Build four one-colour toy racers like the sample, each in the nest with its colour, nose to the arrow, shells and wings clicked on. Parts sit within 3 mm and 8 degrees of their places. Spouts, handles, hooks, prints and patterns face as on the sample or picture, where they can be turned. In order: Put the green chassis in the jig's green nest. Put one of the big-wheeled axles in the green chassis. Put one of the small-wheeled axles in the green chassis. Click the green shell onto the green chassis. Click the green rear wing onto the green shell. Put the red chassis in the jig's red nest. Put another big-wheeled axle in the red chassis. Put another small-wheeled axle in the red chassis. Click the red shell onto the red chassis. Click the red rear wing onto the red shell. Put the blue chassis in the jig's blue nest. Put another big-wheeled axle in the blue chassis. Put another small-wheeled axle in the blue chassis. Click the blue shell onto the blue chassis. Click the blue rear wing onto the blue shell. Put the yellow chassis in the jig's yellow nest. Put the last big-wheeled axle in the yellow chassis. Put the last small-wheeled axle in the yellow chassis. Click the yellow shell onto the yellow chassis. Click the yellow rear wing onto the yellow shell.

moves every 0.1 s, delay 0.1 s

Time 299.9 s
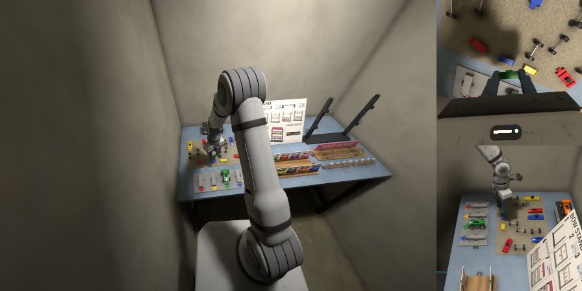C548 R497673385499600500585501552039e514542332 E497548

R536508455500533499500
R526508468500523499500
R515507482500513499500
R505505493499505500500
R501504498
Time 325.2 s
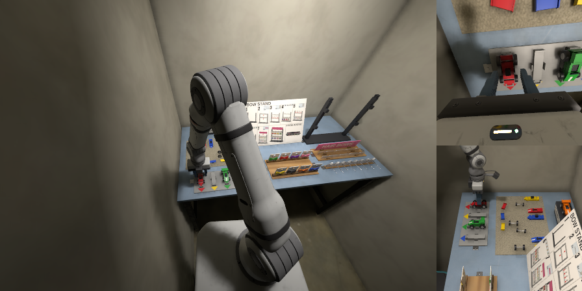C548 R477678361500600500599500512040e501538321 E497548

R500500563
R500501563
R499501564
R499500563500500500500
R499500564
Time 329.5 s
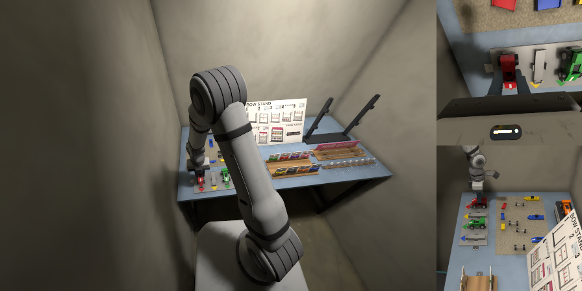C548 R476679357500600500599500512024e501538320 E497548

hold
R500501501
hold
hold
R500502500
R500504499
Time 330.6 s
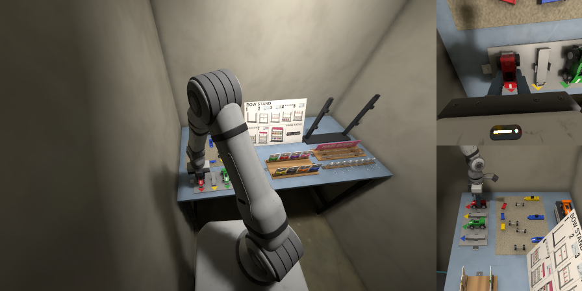C548 R476683356500600500599500512024e499540323 E497548

R500511500
R500511500
hold
hold
R500506500
R500502500500500500510
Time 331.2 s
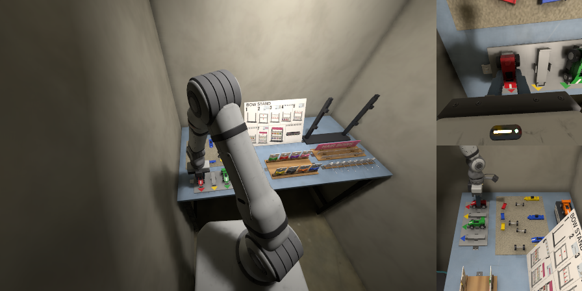C548 R476683357500600500599500512024e499541324 E497548

R500502500500500500508
hold
hold
R500499500
R501494500
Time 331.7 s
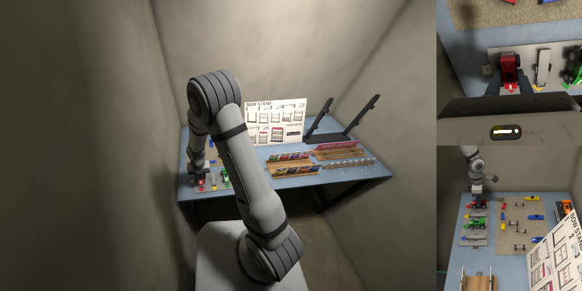C548 R476683356500600500599500512032e499541323 E497548

R500490501
R500484506500502500500
R498481514500504500515
R496486534500509500500
R494496552500514500500
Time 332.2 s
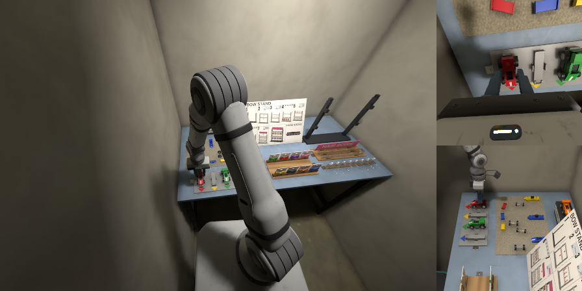C548 R476677360500600500600500508032e501538321 E497548

R494507563500518500500
R494513561500518500500
R496514543500513500500
R497511524501507500500
R499506509
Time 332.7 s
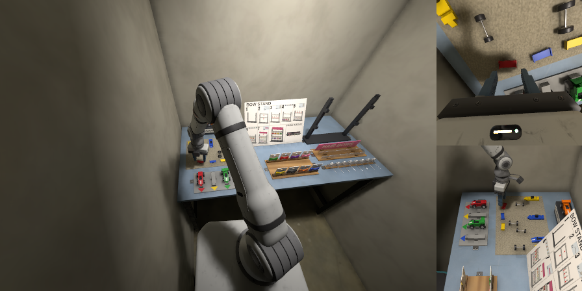C548 R473681386500600499598500482047e501549334 E497548

hold
hold
hold
R500509500500501500500
R500517500
R500518500
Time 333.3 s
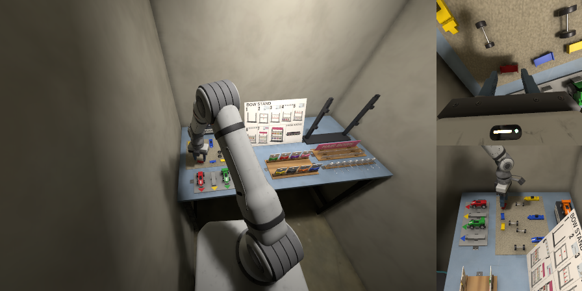C548 R473683388500600500598500481047e500552336 E497548

R500512500500500500482
R500506499
R500504500
hold
R500500500
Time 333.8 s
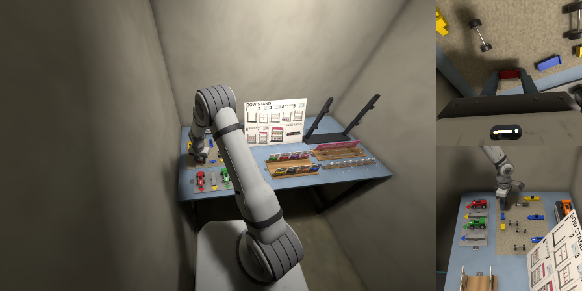C548 R473689388500600500598500480040e499556339 E497548

hold
hold
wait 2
R500493499
R500484496500499500500
R502469482500494500500
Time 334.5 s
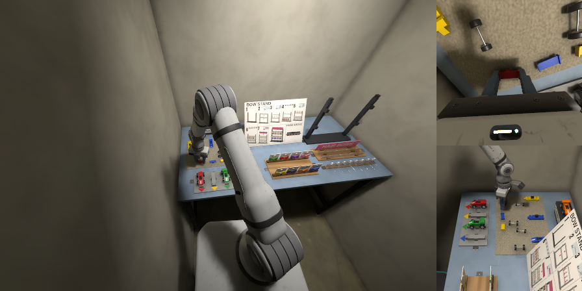C548 R473687388500600500598500480039e499555338 E497548

R503461466500487500500
R505467451500481500500
R506483446500480500500
R504501457499484500500
R502510474499490499500
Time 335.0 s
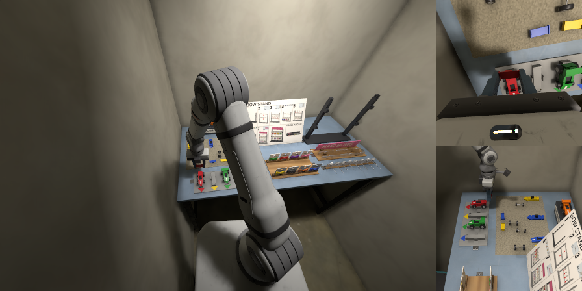C548 R475674368500600501600500506039e503540324 E497548

R501512489
R501507497500499500500
hold
R500500500
hold
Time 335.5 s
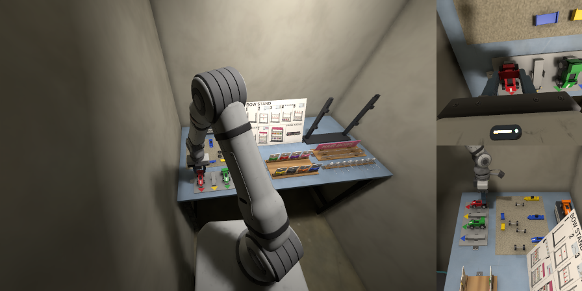C548 R475678363500600500599500512039e501539323 E497548

hold
R500502500
R500504500
R500506500
R500506500
R500507500
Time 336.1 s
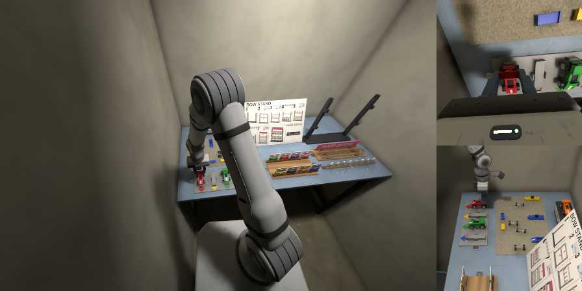C548 R475679363500600500599500512039e501540323 E497548

R500509500
R500511499
R500512499
hold
R500512500
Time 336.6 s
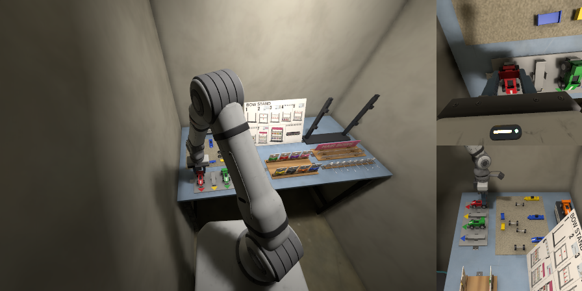C548 R475680364500600501599500512039e500541324 E497548

hold
hold
R500507500
R500503500500500500510
R500502500500500500508
hold
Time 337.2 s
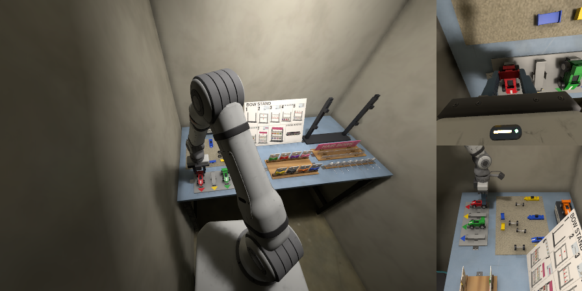C548 R475679363500600500599500512039e500541324 E497548

hold
hold
R500495500
R500491500
R500487500
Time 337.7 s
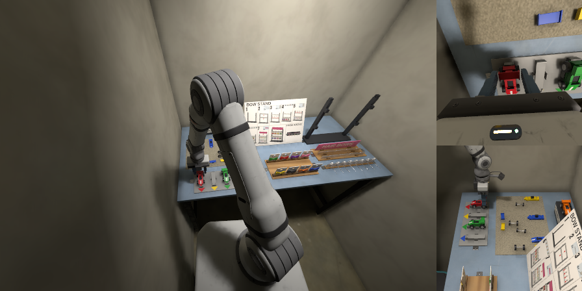C548 R475680363500600500599500512047e501541324 E497548

R501486503
R502490513
R505496525500500500472
R508500540
R510501551
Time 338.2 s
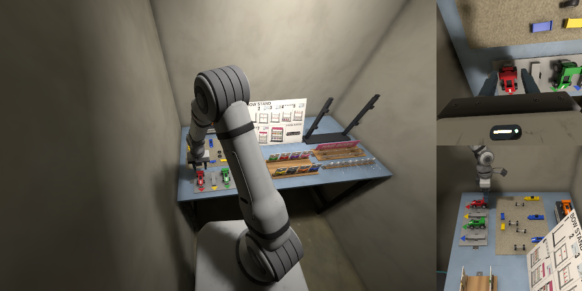C548 R476674368500600500599500512045e503539323 E497548

R511500558
R511500560500500500500
R512500560
R512501559
R512504559
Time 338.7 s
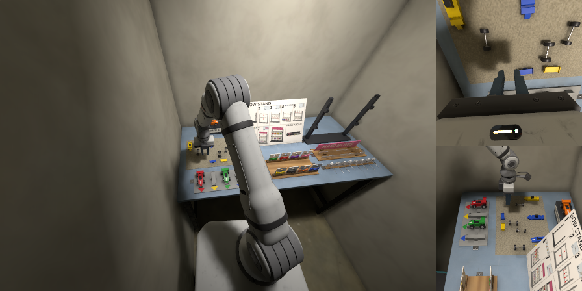C548 R482674396500600499599500512019e507549337 E497548

R511508558
R510514555
R509517549
R506514534
R504509518
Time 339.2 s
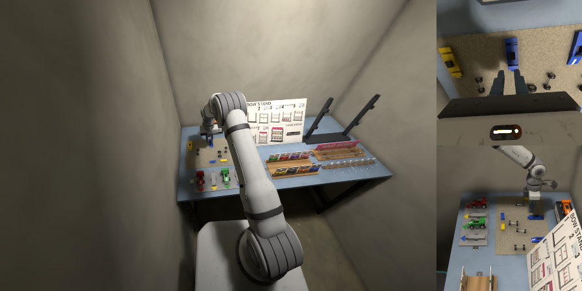C548 R487679425500600499599500512019e510568352 E497548

R501503506
hold
hold
hold
R500507500
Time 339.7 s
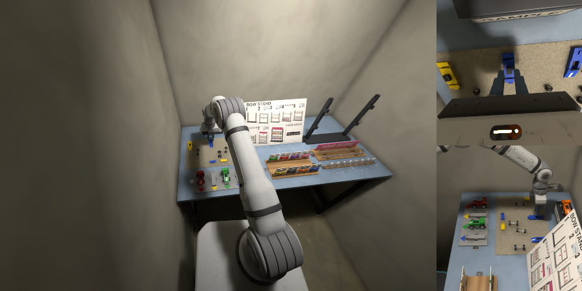C548 R488682430500600500599500512019e511573354 E497548

R500514500
R500515500
R500509500500500500481
R500504500
hold
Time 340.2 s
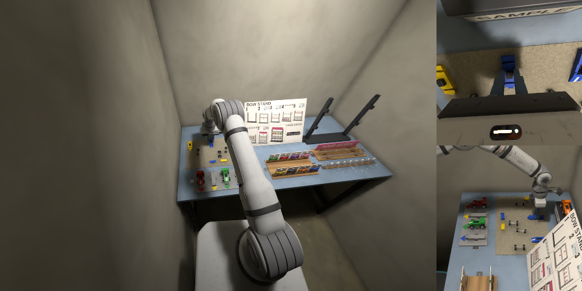C548 R488687430500600500599500512013e510576356 E497548

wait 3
R500499500
R500496499
R503489496
R506481490
R515475477
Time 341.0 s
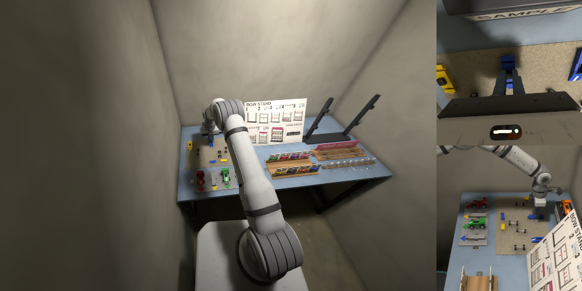C548 R489685429500600500599500512011e511575355 E497548

R523472462
R530472452
R533474447
R534481445
R535488445
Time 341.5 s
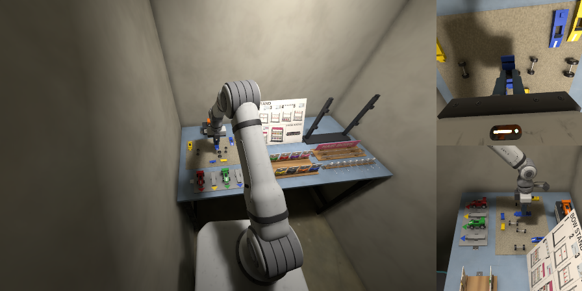C548 R500672411500600501599500512011e517552343 E497548

R535495445
R534501445
R534509445
R534517445
R532522449
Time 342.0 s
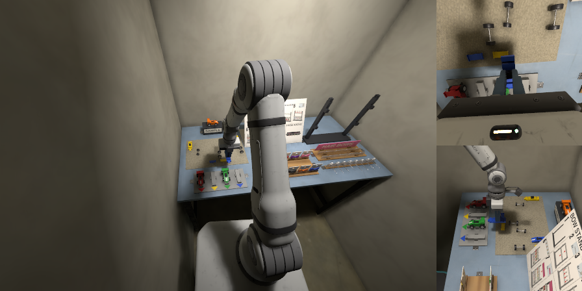C548 R518671383500600500599500512011e527537329 E497548

R527523455
R519517469
R511510482
R504505493
R501504498
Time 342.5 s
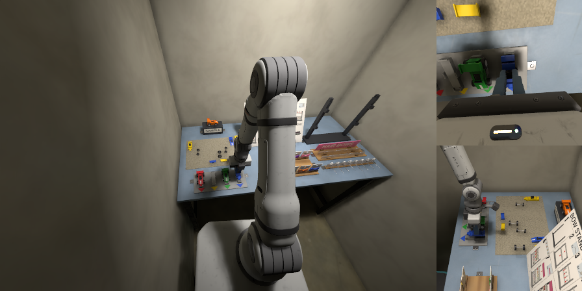C548 R530680364500600500599500512011e532535328 E497548

hold
hold
hold
R500500500498500500500
R501500500496500500500
